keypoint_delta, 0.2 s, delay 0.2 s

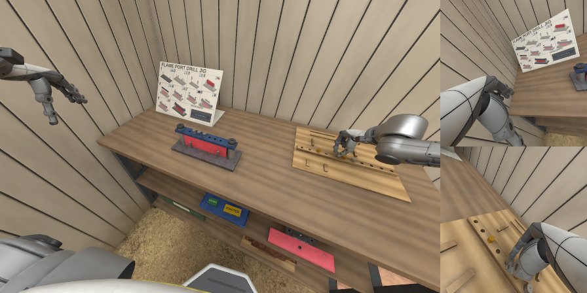R 515 463 445, 0 100 0, 7 0 100, 2, tips 16 37 134, 18 63 135, 7 47 75, -11 44 66. L -459 227 401, 0 100 0, 12 0 -99, 104, tips 9 10 133, 25 -112 135, 6 -113 135, -11 -113 131. Base. Camera 511, 0 69 72, 100 0 0

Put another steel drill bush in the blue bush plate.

R476460501500499505499499496t501509497i501490497m500500495r500501495 L500500500 B500500500
